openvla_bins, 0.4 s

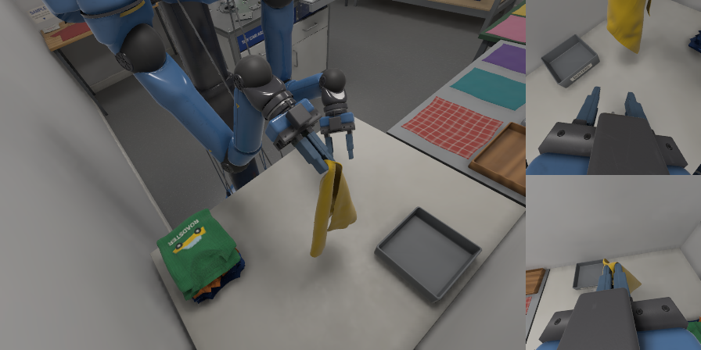R 117 -21 482, 61 79 -9, -77 57 -29, 8. L 235 -57 769, 13 99 6, -90 9 43, 47. Base. Camera 796, -16 -61 -78

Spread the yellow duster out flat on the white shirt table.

128 128 128 128 128 128 17 89 155 103 97 100 131 117 128 128 128
